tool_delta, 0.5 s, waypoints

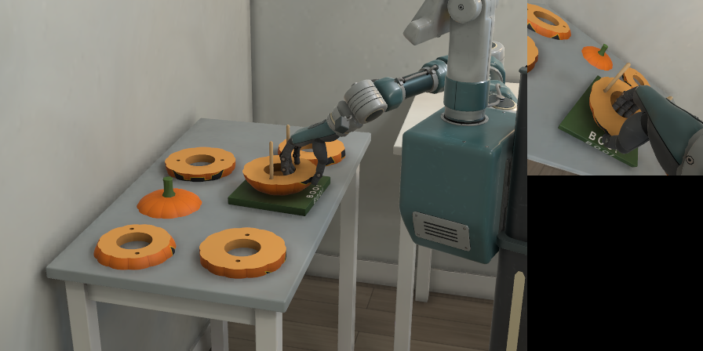R 69 783 1760, -16 99 0, -93 -15 34, 44, tips 15 15 124, 21 77 125, 4 72 126, -12 77 121, -28 71 109. Base. Camera 841, -1 41 91, 100 2 0

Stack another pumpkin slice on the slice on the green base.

R500500500500500500514t500495500i500506500m500512500r500507500l500515500 B500499500
